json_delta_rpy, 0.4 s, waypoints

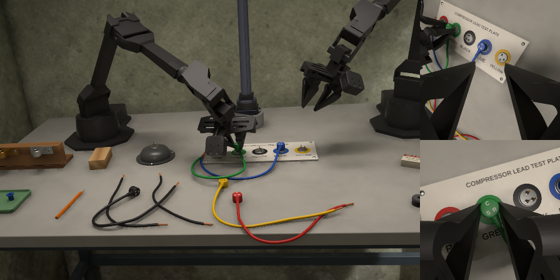R 231 -19 29, -50 19 -85, 25 96 7, 21. L 230 177 131, -10 -48 -87, -40 82 -40, 36. Camera 1382 81 511, -92 -14 -37, -11 99 -9

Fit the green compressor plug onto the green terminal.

{"right": {"position": {"x": -0.2, "y": 0.6, "z": -0.2}, "rotation": {"roll": -2.4, "pitch": 0.0, "yaw": -0.5}, "grip": 0.17}}
